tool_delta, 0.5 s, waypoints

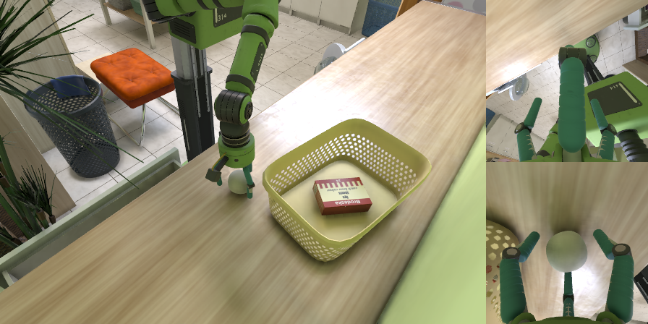R 2 594 481, 7 100 -6, -100 7 1, 90. L 183 190 886, 0 100 0, -67 0 -74, 102. Camera 1533, 1 73 68, 100 -2 0

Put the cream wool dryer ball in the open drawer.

R500500502500500500461 L500500500
